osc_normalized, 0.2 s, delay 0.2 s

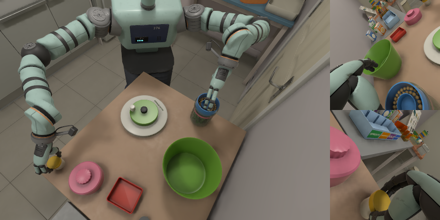R 690 -416 45, -1 -1 -100, 86 -51 0, 38, tips 13 14 104, 18 64 105, 4 65 105. L 572 165 188, 0 0 -100, -86 51 0, 81, tips 13 31 89, 18 -110 90, 3 -110 91. Base. Camera 900 -104 687, -49 16 -86, 18 98 8

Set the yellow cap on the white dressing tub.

[0.001, -0.005, -0.024, 0.000, 0.000, 0.000, 0.42, 0.000, 0.000, 0.000, 0.000, 0.000, 0.000, 0.000, 0.000, 0.000, 0.002, 0.000, -0.001, 0.000, 0.000, 0.000, -1.00, 0.000, 0.000, 0.000, 0.000, 0.000, 0.000, 0.000, 0.000, 0.000, 0.000, 0.000, 0.000]
